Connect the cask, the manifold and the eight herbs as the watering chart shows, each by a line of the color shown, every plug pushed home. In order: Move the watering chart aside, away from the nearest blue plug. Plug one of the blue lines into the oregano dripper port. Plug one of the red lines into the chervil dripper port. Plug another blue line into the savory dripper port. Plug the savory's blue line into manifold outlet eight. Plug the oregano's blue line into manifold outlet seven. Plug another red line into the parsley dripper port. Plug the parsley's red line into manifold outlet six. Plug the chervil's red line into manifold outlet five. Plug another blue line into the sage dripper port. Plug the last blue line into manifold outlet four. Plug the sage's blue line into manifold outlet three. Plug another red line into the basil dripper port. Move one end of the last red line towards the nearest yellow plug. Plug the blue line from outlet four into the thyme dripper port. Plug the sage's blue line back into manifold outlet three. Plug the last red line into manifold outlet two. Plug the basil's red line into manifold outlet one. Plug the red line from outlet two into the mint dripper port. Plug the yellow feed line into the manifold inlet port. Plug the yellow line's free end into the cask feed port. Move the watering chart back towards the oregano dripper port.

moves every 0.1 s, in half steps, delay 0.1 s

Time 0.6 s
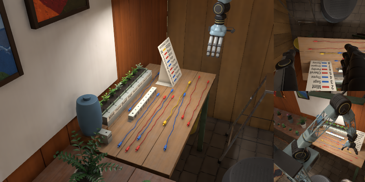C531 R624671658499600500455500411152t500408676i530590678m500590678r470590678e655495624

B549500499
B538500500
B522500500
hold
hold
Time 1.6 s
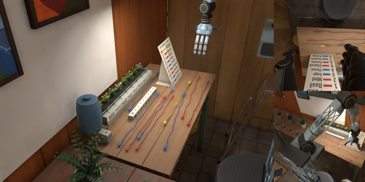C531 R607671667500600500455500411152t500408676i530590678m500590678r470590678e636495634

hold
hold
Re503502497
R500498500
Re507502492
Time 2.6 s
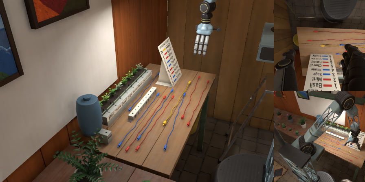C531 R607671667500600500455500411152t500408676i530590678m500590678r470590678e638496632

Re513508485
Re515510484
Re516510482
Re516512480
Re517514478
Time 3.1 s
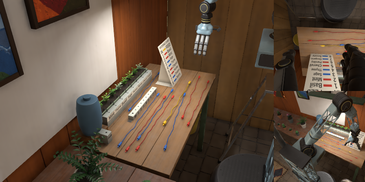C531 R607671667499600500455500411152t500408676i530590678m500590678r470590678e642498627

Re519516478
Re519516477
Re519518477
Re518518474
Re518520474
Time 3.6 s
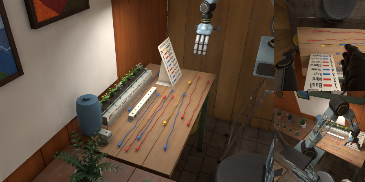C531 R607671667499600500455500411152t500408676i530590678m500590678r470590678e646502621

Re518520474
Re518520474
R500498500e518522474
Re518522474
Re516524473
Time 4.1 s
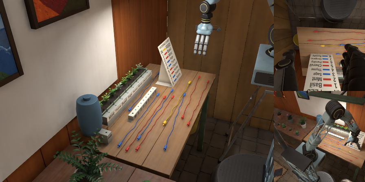C531 R607671667499600500455500411152t500408676i530590678m500590678r470590678e651508615

Re514524475
Re514524475
Re514524475
Re514526475
Re514528475
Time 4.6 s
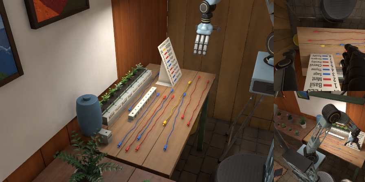C531 R607671667499600500455500411152t500408676i530590678m500590678r470590678e655514608

Re514528475
Re514528475
R501502498e511528476
Re511528476
Re509530476
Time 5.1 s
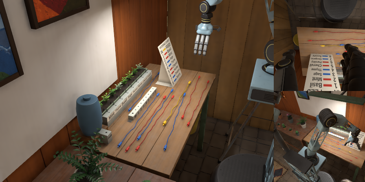C531 R608671667500600500455500411152t500408676i530590678m500590678r470590678e658521601

Re509532476
Re511532476
Re511532476
Re509532478
Re506528481
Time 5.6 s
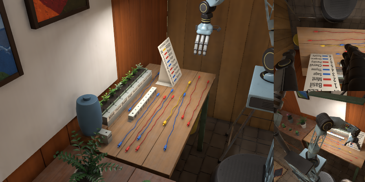C531 R608671667500600500455500411152t500408676i530590678m500590678r470590678e661528594

Re505524485
Re505520489
R500502500e505518491
Re503516490
Re502514492
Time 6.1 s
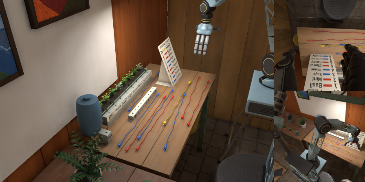C531 R608671667500600500455500411152t500408676i530590678m500590678r470590678e662534590

Re502512494
R500502500
Re501508498
hold
hold
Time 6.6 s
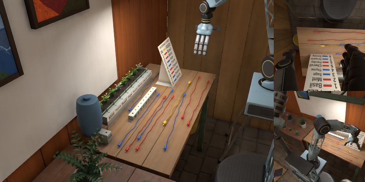C531 R608671667500600500455500411152t500408676i530590678m500590678r470590678e663537588

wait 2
Ri500501500r500501500
Ri500508497r500508497
Ri500517491r500517491
Ri500528483r500528483
Ri500523485r500523485
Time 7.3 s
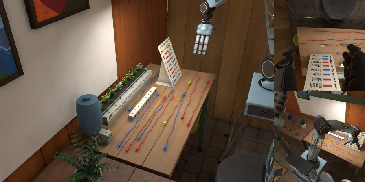C531 R607671667500600500455500411152t500408676i530602673m500590678r470602673e663537588

Ri500517488r500517488
Ri500508493r500508493
hold
Ri500502498r500502498
hold
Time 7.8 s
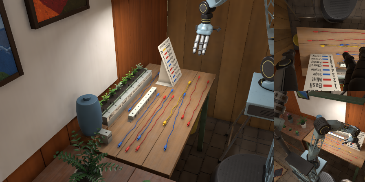C531 R607671667500600500455500411152t500407676i530624657m500590678r470624657e663537588

Ri500494505r500494505
Ri500483513r500483513
Ri500473518r500473518
Ri500473516r500473516
hold
Ri500491504r500491504
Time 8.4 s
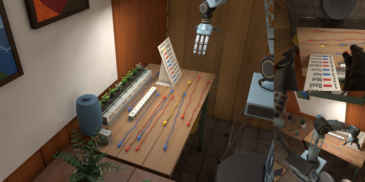C531 R607671667500600500455500411152t500407676i530600674m500590678r470600674e663537588

hold
hold
R500488500t500502500i500497500m500498500r500497500
R500476500500502500500t500506500i500494500m500494500r500494500
R495466503501506498500t500509500i500491500m500491500r500491500
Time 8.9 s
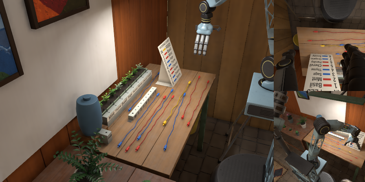C531 R607670667500600500455500411152t500409676i530589678m500589678r470589678e663537588

R490462505499510496500t500510500i500490500m500490500r500490500
R478464510499514496500t500510500i500490500m500490500r500490500
R468466516498518493500t500509500i500490500m500490500r500490500
R458474521497522491500t500507499i500490499m500490499r500490499
R451482525497526489500t500506499i500489499m500490499r500489499
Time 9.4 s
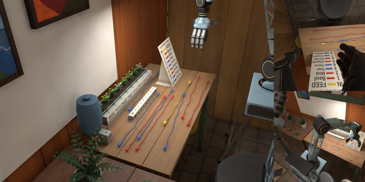C531 R603661669504600499445501417126t500423677i530573679m500572679r470573679e662537587

R451488525497528489500t500506500i500489500m500490500r500489500
R451488523497528491500t500507500i500490500m500490500r500490500
R451490523497528491500t500508500i500489500m500489500r500489500
R451492523497528491500t500509500i500489500m500488500r500489500
R451494523496530493500t500510500i500489500m500488500r500489500
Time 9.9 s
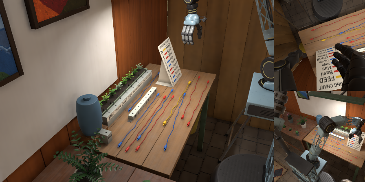C531 R590657675512599494426504433100t500432676i530556678m500556678r470556678e652543597

R452494521498530493500t500510500i500489500m500488500r500489500
R455492520498530493500t500510500i500488500m500488500r500488500
R455492518500530494500t500510500i500488500m500489500r500488500
R455492518500530494500t500510500i500489500m500489500r500489500
R458492517500532494500t500510500i500495500m500495500r500495500
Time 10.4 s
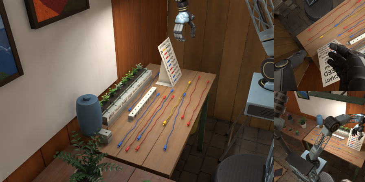C531 R578655681515598488411508455069t500446676i530539678m500539678r470539678e641550606

R456492516502532494500t500511500i500496500m500496500r500496500
R454490516504530495500t500512500
R452490513504530493500t500512500
R455488512504530493500t500505499i500496500m500496500r500496500
R453490511506530493500i500499500m500499500r500499500
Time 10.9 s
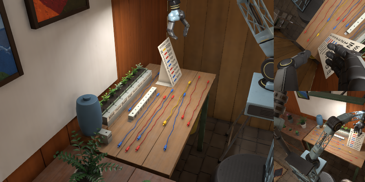C531 R566653685517597485403515482048t500462676i530533678m500533678r470533678e632557612

R453488511508530494500t500503500
R451486511508530494500
R451486511509530492500i500501500m500501500r500501500
R452486513509528492500t500501500
R450488514507528490500
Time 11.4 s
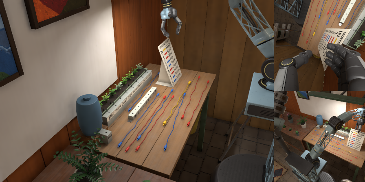C531 R554649688520597486403521510044t500465676i530532678m500532678r470532678e621565614

R449488518507528490500
R447488518507526490500
R449490518507522490500
R451494517507520492500
R456504514504516493500
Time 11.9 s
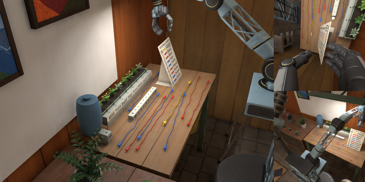C531 R541646692525596487410528533044t500465676i530533678m500533678r470533678e607580619

R464510510504514493500
R479520506502510494500
R495530503
R507528498500502500500
R510522495
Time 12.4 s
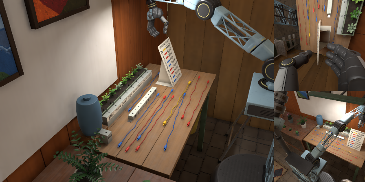C531 R535651694528595486415532542044t500465676i530533678m500533678r470533678e599594624

R506512495
hold
hold
hold
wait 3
R504520501497502495500t500504500i500497500m500497500r500497500
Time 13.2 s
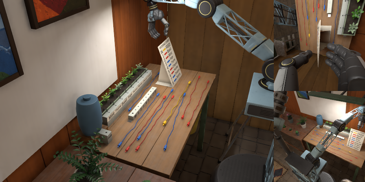C531 R536653694528595486415531542044t500465676i530533678m500533678r470533678e600591622

R508540500496504493500t500505500i500495500m500495500r500495500
R511556497495502490500t500505500m500495500
R517550492495500490500t500505500i500495500m500495500r500495500
R518548489495500490500t500505500i500495500m500495500r500495500
R517548491495500490500t500501500i500500501m500499500r500500501
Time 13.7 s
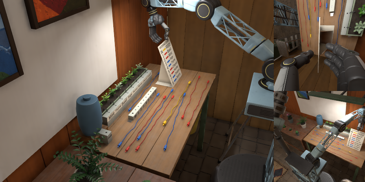C531 R539662693533593483418538542034t500470676i530528678m500527678r470528678e598595624

R514542494497500491500t500506498i500497499m500497499r500497499
R512532495496500493500t500501500i500498500m500499500r500498500
R507520496497500495500t500503499m500498500
R505514497t500507498i500496499m500496499r500496499
Rt500500501i500499500m500499500r500499500
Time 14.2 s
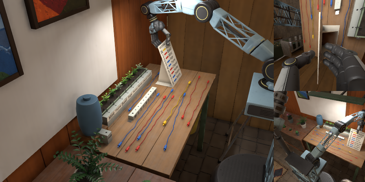C531 R542672691540589479421545541026t500474675i530524678m500524678r470524678e597598625

Rt500501500i500499500m500499500r500499500
Rt500497502i500501501m500501501r500501501
hold
Rt500500501i500499500m500499500r500499500
Rt500505500i500495500m500495500r500495500
Rt500506500i500494500r500494500
Rt500506500i500495500m500495500r500495500
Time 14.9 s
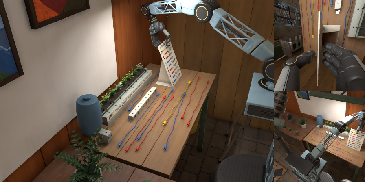C531 R543673691540589479421545541022t500476676i530522678m500522678r470522678e597598624

Rt500505500i500494500m500495500r500494500
Rt500506500i500494500m500495500r500494500
Rt500506500i500494500m500495500r500494500
Rt500506500i500494500m500495500r500494500
Rt500506500i500494500m500495500r500494500
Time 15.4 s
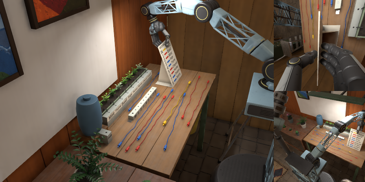C531 R543672691540589479421545541006t500485676i530513678m500514678r470513678e597598624

Rt500501500m500495500r500498500
Rt500503499i500498499m500499500r500497499
Rt500509496i500496498m500497498r500495497
Rt500514493i500494496m500496497r500493496
Rt500515493i500493497m500494497r500492496
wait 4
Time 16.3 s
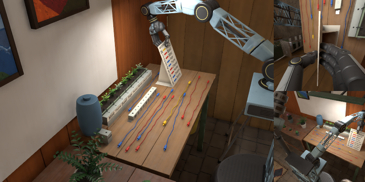C531 R543673691540589479421545541000t500488676i530509678m500510677r470510678e597598624

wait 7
R500496500
R500490500
R500484500
R501478498
R501472498
R500470500
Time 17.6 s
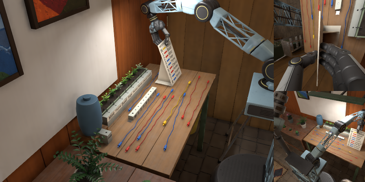C531 R543669691540589479421545541000t500488676i530509678m500510677r470510678e597597624

R500480500
hold
Ri500492496r500492497
hold
R502496501
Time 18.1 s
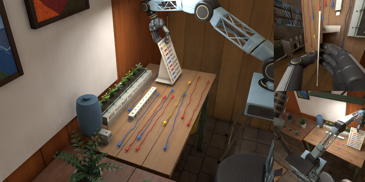C531 R543666691540589479421545541000t500488676i530509678m500510677r470510678e597596624

R502482501499494498500
R505468504499486498500
R514462508500476500500
R528462517500468500500
R539468522500460500500
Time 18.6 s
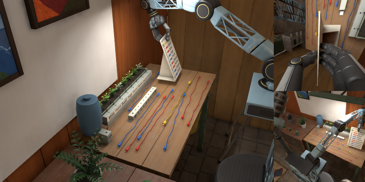C531 R545660692542589484416545531000t500488676i530509678m500510677r470510678e598595623

R543478525501458498500
R544484519501456498500
R545488517500456500500
R546492514500456500500
R547498512500456500500
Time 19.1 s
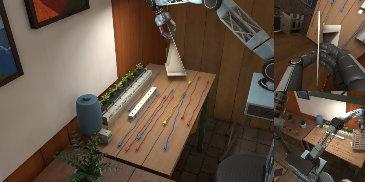C531 R556656698545589501411545497000t500488676i530509678m500510677r470510678e605580617

R545506511500456500500
R544514513502456501500
R539526516502456501500
R531536515500458500500
R519544512500464500500
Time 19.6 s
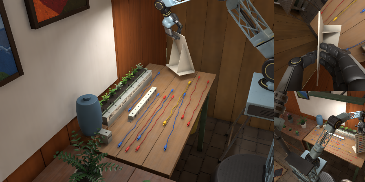C531 R567660702541589518419545463000t500488676i530509678m500510677r470510678e616566611

R510546507500472500500
R504538501500484500500
R500530500
R500516500
R500506500
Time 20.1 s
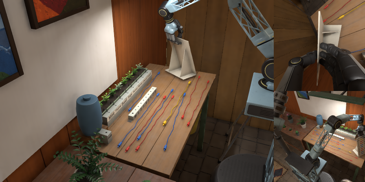C531 R569670704538589525426545450000t500488676i530509678m500510677r470510678e619564611

hold
hold
R500504500
R500510500
R500512500
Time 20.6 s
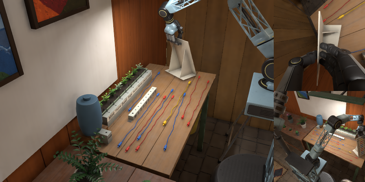C531 R569671703538589525426545450000t500488676i530509678m500510677r470510678e618564611

R500510500
R501504498
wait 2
Rt500510496i500494498m500496499r500494498
Rt500504499i500498500m500499500r500498500
Rt500499500i500501500m500501500r500501500
hold
Rt500499499i500501499r500501499
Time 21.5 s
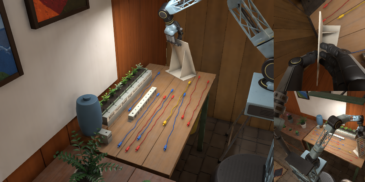C531 R569673703538589525426545450001t500486676i530510678m500511678r470511678e618565611

Ri500501500m500501500r500501500
Rt500497500i500503500m500503500r500503500
Rt500493500i500507500m500507500r500507500
Rt500489500i500510500m500510500r500510500
Rt500489500i500512500m500512500r500511500
Rt500489500i500512500m500513500r500512500
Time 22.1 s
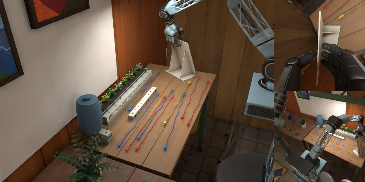C531 R569673703538589525426545450017t500478676i530518678m500519678r470519678e618565611

Rt500489500i500512500m500512500r500512500
Rt500490500i500511500m500511500r500511500
Rm500506500r500507500
hold
Rt500498500i500501500
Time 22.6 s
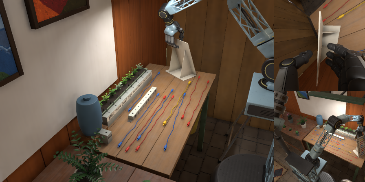C531 R569673703538589525426545450046t500464676i530534678m500534678r470534678e618565611

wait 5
R500496500
R498492499499500502500
R495484496499500504500
R493476494498500506500
R486458490496500507500
R481438486493500510500
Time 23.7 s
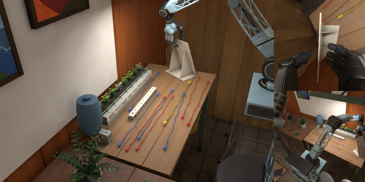C531 R568670703536590524425543450047t500464676i530535678m500534678r470535678e619563610

R473420484490500514500
R476418483489500516500
R483448489493500510500
R493480496496500505500
hold
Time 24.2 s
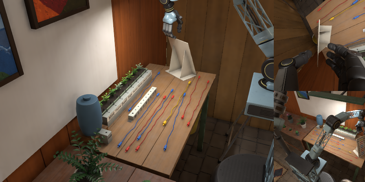C531 R562653699526595518421532447047t500464676i530535678m500534678r470535678e625559608

hold
Rt500499500i500501500m500501501
Rt500491503i500514503m500508503r500512502
Rt500473506i500542503m500526505r500537503
Rt500456503i500563494m500538503r500573489
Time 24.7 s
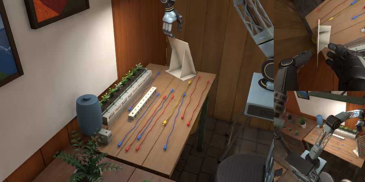C531 R562653699526595518421531447051t500462677i530538679m500537679r470537679e625559608

Rt500454497i500570479m500546497r500567483
Rt500469495i500549477r500544482
Rr500519489
Rt500490496i500510492r500511492
Rt500494498m500502499r500509493
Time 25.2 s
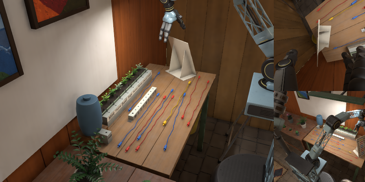C531 R562653699526595518421531447152t500413678i530620661m500589679r470616664e625559608

R501498498t500498499i500502498m500499500
R501490498t500504500m500495500r500503497
R500480500t500509500m500492500
R498472499500504500500t500510499m500491499
R496472499500508500500t500510499m500490499
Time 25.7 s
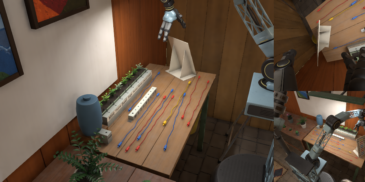C531 R562651699526595518421531447148t500413677i530624657m500584679r470624657e625558608

R490484497501514498500t500509499m500490499
R487504496502518499500t500507500m500490500
R483530495502520499500t500507500m500490500e480522511
R481544492505522497500t500507500m500489500e475524514
R481550492505524497500t500507500m500489500e469528512
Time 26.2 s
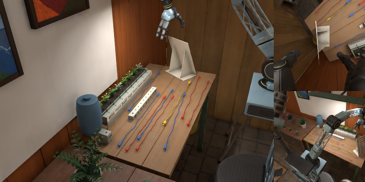C531 R560650698528595515415532458119t500426676i530624657m500568678r470624657e622561609

R479552492505526497500t500507500m500489500
R482552491505526497500t500508500m500489501
R478550489503524497500t500509500m500489500
R473544484502524499500t500509500m500488495
R468540482502524499500t500509500m500488490
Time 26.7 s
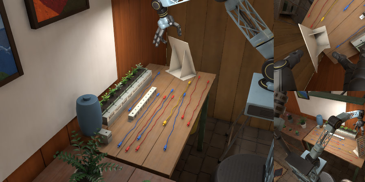C531 R555663696534593512409536479092t500436676i530624657m500552678r470624657e613569612

R467542490504524501500t500509500m500489486
R470548504504524501500t500509500m500490487
R476554512501524502500t500509498m500491492
R479556515501522504500t500510493m500490496
R482556518502520507500t500511488m500491499
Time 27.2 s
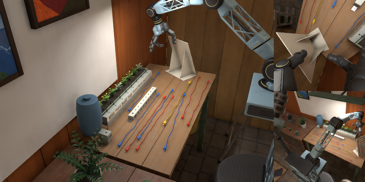C531 R547675695536593506407536501061t500448676i530624657m500533661r470624657e605579615

R484556518502520509500t500511485m500494500
R485558516501520511500t500510488m500495500
R484558518502518513500t500509493m500495500
R484558518502516513500t500507497
R484558518502516515500t500506500m500498500
